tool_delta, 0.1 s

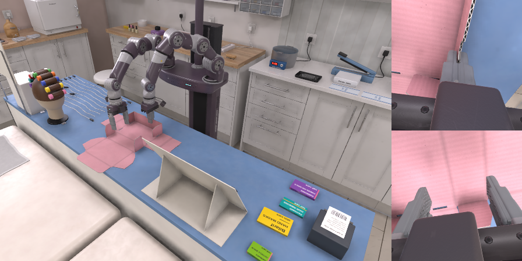R -400 781 1182, 8 98 -16, -56 -9 -82, 78. L -247 805 1265, -1 100 -1, 57 2 82, 3. Base. Camera 860, 1 57 82, 100 -2 0

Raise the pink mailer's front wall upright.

R457514485491486499500 L500501506499500499497 B500500500
